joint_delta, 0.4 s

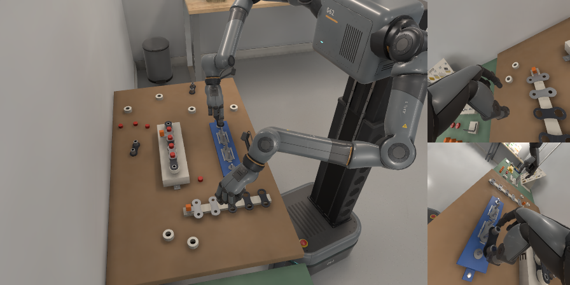R joints 33 79 -67 113 93 -29 -40, 455 -243 92, 0 -1 -100, 38 93 -1, 41, tips 17 7 124, 27 85 125, 6 45 64, -13 42 57. L joints 24 37 -39 97 14 -69 57, 622 200 154, 0 0 -100, -99 -17 0, 30, tips 17 -14 124, 26 -78 125, 6 -44 75, -13 -40 67. Torso joints 843. Base. Camera 938 768 1012, -30 -66 -69, -90 43 -2

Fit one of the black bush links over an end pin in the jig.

R486501492505467530533485t502516499i499484498m500500500r500499500 L500500500501500500500499t500500500i500500500m500500500r500500501
